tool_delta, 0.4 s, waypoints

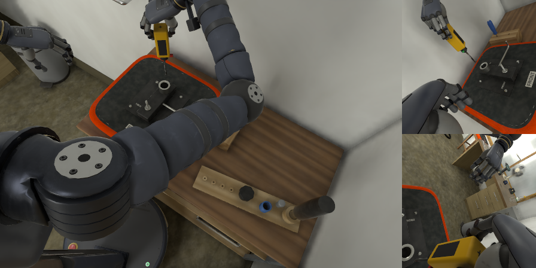R -88 549 593, -2 97 26, -100 0 -8, 36, tips 15 22 124, 24 73 126, 6 73 125, -10 43 56, -22 42 51. L -403 602 505, 9 99 4, -92 10 -37, 61, tips 15 -9 125, 21 -85 126, 4 -85 125, -12 -86 122, -27 -88 109. Base. Camera 902, 5 90 43, 100 -6 0

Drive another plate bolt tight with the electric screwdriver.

R486538553506500527484t501529491i498484496m499486495r500500500l501499501 L500500500t500500500i500499500m500500500r500500500l500500500 B500500500
